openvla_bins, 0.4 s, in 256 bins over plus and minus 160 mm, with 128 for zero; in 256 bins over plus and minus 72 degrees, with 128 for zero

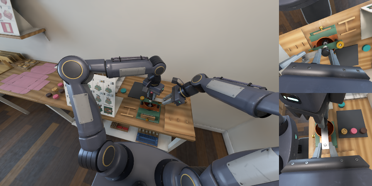R 159 49 583, -55 42 72, 25 -74 62, 24. L 75 23 584, 0 65 76, -79 -47 40, 27. Base. Camera 658, 0 -65 -76

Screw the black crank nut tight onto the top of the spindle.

128 128 128 128 128 128 48 128 128 128 128 124 123 98 128 128 128
